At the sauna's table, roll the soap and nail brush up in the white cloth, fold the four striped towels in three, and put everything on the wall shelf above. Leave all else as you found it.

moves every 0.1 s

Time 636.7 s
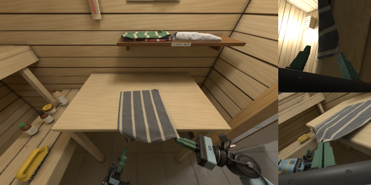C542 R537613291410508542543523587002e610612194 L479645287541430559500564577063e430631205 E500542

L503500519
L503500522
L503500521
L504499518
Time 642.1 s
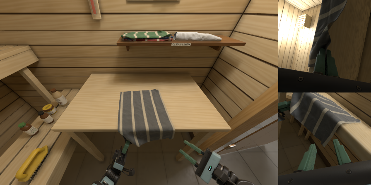C542 R548629290436522573544432559040e591614173 L483637300541433562500568573002e431632209 E500542

R502500502507504486500
R502499501507504486500
R501499501507504487500
R501499502507504487500
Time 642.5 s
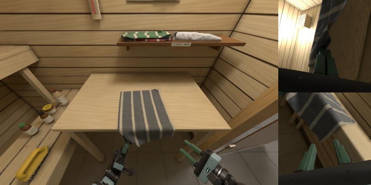C542 R548629291445526580532419548040e588614171 L483637300541433562500568573002e431632209 E500542

R501499502507503486503
R502499501507503486500
R502500500507504486500
R501500501508504486500
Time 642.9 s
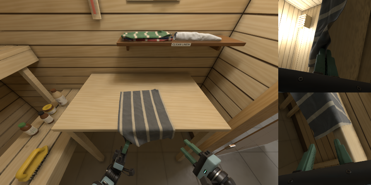C542 R549628291456527585516409537043e582614168 L483637300541433562500568573002e431632209 E500542

R501499501508504487500
R501499501508503487500
R500499501508502489503
R499499500512501493500
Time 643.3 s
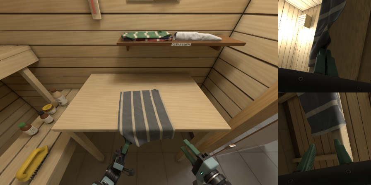C542 R549627292464522590501403524046e578614166 L483637300541433562500568573002e432632209 E500542

R499499500515499498504
R499501499515498500500
R500502498515498500500
R500504497516498500500
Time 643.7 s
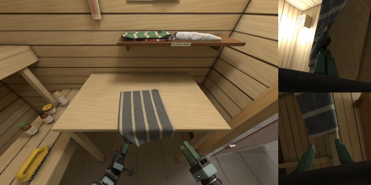C542 R548628291461502592499400502047e602607173 L483637300541433562500568573002e431632209 E500542

R500504496516497500504
R499504497516497500500
R498504498516498500500
R497505499516498499500
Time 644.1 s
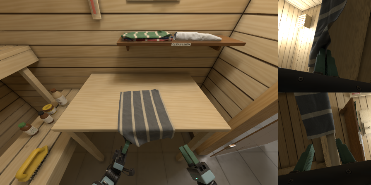C542 R548631289458481589500402479051e615604187 L483637300541433562500568573002e431632209 E500542

R496506500516497498504
R495507500516497498500
R493509499516497498503
R492510498516497498500e491514523
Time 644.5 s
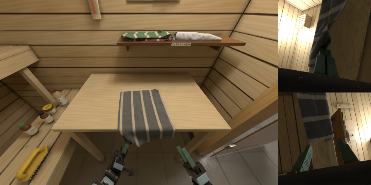C542 R545634289453461580498410456058e612610195 L483637300541433562500568573002e431632209 E500542

R492511499516497498500e492513528
R492512499515497498500e490513528
R490513499515497498505e486514528
R489513498516497498500e483514529
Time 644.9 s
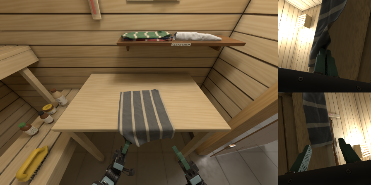C542 R542640288449445566498424436063e607616207 L483637300541433562500568573002e431632209 E500542

R489514498515497498500e481514529
R491513498512498499500e483511524
R493509499509499499500e486508518
R496504500505499499500
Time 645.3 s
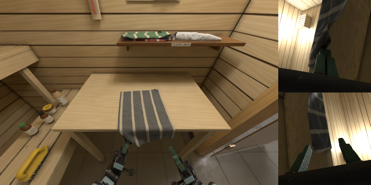C542 R538645287446436555499436424063e600621217 L483637300541433562500568573002e432632209 E500542

hold
R500501500500500500500
hold
hold
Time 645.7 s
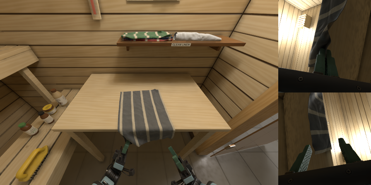C542 R538645287446436554499436423063e599621218 L483637300541433562500568573002e431632209 E500542

R500499506e501499508
R500499513e501498516
R499499521e499498521
R499499524e497499523
